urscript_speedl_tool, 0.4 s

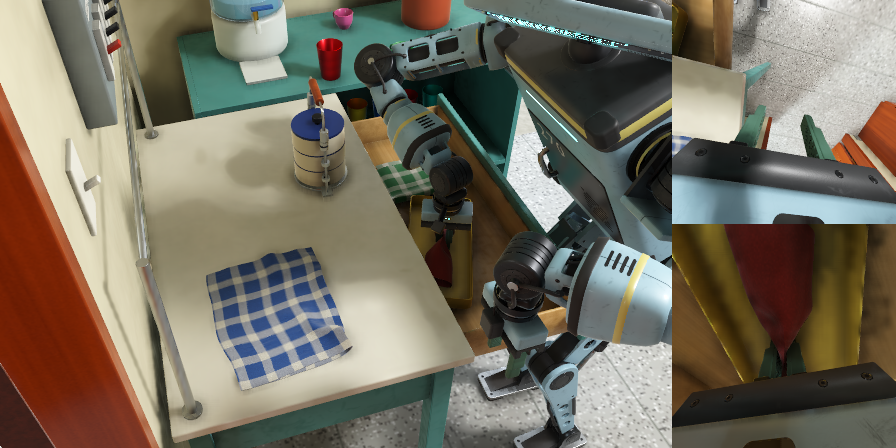R 216 1125 1100, 0 100 -1, -99 0 14, 8. L 236 883 618, 0 100 0, 29 0 -96, 50. Base. Camera 1145, -2 69 72, 100 3 0

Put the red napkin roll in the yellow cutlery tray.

speedl(in_tool([0.001, 0.012, 0.001, 0.00, 0.00, 0.00]), a=5) # right
rq_move(240) # right
speedl(in_tool([0.000, 0.000, 0.000, 0.00, 0.00, 0.00]), a=5) # left
rq_move(139) # left
set_base([0.000, 0.000, 0.000])
